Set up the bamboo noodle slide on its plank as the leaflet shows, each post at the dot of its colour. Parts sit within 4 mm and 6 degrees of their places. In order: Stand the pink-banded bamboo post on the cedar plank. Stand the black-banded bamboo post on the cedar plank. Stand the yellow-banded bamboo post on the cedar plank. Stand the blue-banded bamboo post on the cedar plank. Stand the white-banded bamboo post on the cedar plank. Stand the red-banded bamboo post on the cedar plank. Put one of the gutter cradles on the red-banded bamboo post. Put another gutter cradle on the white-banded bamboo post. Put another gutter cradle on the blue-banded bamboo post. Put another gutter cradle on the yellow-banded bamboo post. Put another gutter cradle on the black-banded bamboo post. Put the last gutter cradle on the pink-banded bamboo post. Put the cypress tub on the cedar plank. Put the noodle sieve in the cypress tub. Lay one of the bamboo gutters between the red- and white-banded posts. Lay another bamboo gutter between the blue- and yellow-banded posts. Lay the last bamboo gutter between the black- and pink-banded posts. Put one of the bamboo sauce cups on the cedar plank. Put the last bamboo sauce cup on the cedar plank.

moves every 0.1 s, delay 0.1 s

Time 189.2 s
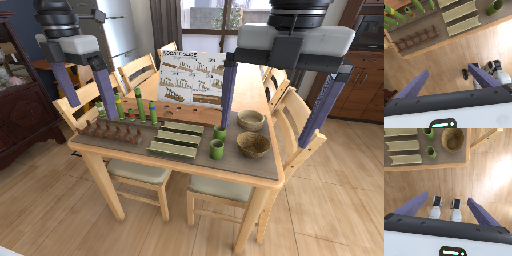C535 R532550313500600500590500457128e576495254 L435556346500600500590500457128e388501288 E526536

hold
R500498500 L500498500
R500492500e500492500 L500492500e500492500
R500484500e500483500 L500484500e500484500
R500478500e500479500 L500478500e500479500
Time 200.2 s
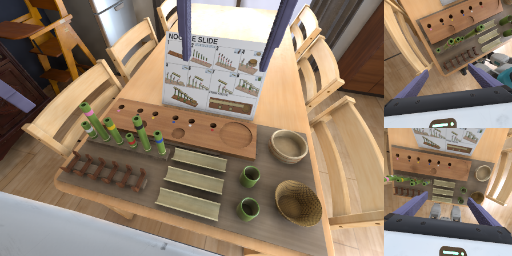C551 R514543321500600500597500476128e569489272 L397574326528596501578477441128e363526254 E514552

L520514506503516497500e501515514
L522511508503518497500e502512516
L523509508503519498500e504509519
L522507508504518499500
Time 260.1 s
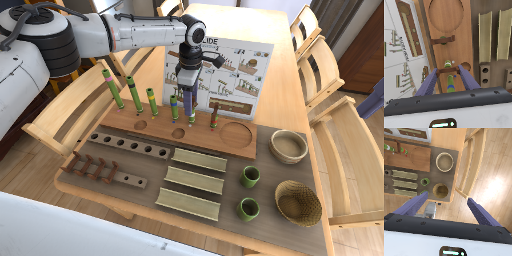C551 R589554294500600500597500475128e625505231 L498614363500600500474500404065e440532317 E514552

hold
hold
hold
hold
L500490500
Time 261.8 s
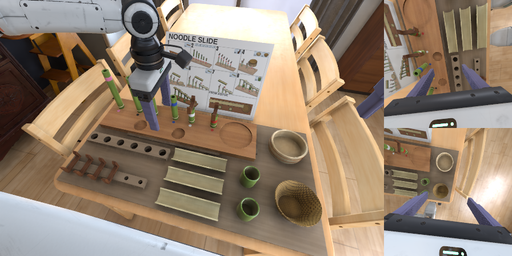C551 R589554294500600500597500476128e625505231 L473597332500600501474501404090e400520305 E514552

L465519468
L466521470e467510476
L465523471e470509474
L465524474
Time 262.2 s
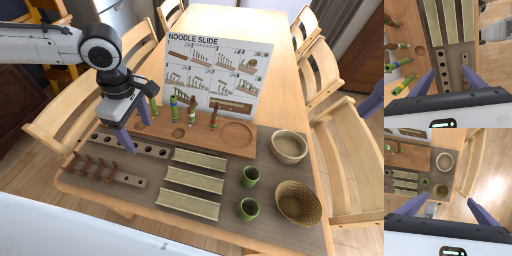C551 R589554294500600500597500476128e625505231 L457606318500600500474500404090e385525294 E514552

L465526477
L465529480
L466531483
L470532489
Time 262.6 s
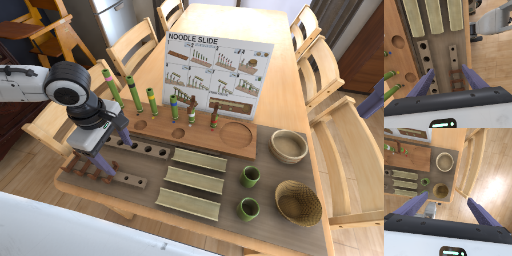C551 R589553294500600500597500475128e625505231 L442618308500600500474500404090e373532280 E514552

L476531494
L487527497
L496521499
L500515501
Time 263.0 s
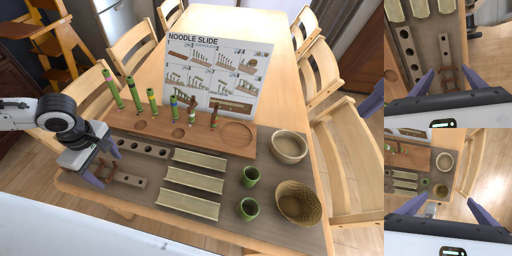C551 R589553294500600500597500475128e625505231 L433631306500600500474500404090e371535276 E514552

L500510501
L500505500
hold
hold
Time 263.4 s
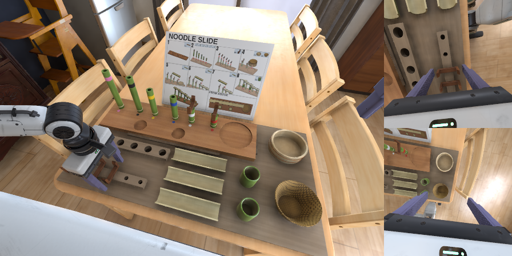C551 R589554294500600500597500475128e625505231 L433634306500600500474500404090e371536277 E514552

L500500500
L500500500500499500460
L500500500500499500460
L500500500500500500460
hold
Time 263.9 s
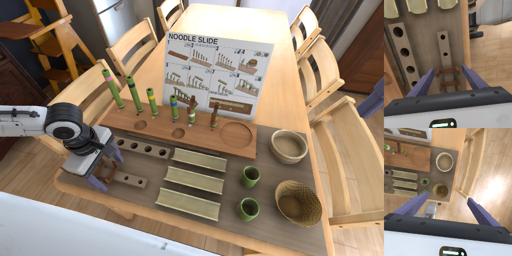C551 R589554294500600500597500476128e625505231 L433634306500600500474500403090e371536277 E514552

hold
L500500500500500500460
L500500500500500500490
L500500500500500500490
L500498500500500500490
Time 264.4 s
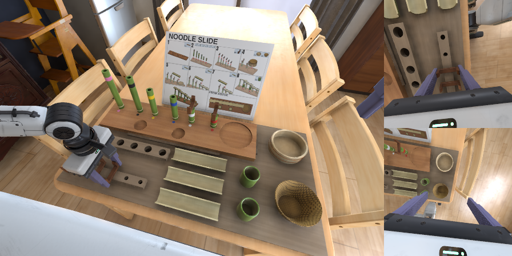C551 R589554294500600500597500476128e625505231 L433634306500600500474500403065e371536277 E514552

L500488500
L501477502
L509473511
L517474521e513489520
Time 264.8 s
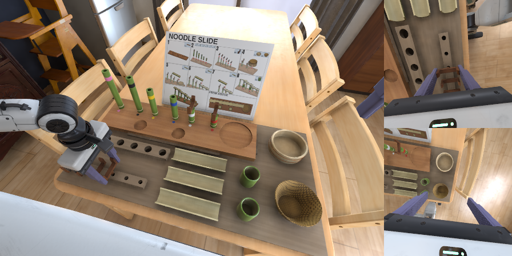C551 R589553294500600500597500476128e625505232 L435626308500600500474500403065e371534277 E514552

L523475530e518486530
L527476534e523487533
L529477536e528487534
L529478537501500500500
